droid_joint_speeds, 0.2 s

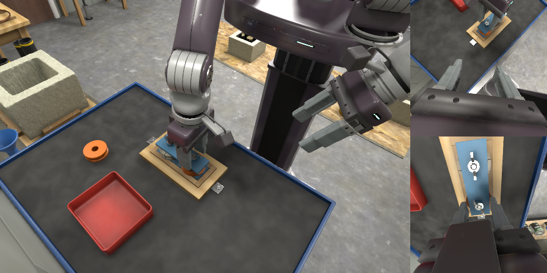R joints -24 55 14 68 0 43 109, 517 15 66, -1 0 -100, -100 -8 1, 46. L joints 24 2 43 109 69 40 41, 409 197 194, 36 -50 -79, -82 -58 -1, 65. Torso joints 888. Base. Camera 773 251 532, -51 -41 -75, -64 77 2

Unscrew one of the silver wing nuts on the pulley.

[-0.01, -0.01, 0.00, 0.01, -0.03, 0.01, 0.04, 0.52, 0.00, 0.00, 0.00, 0.00, 0.00, 0.00, 0.00, 0.31, 0.000, 0.000, 0.000, 0.00]
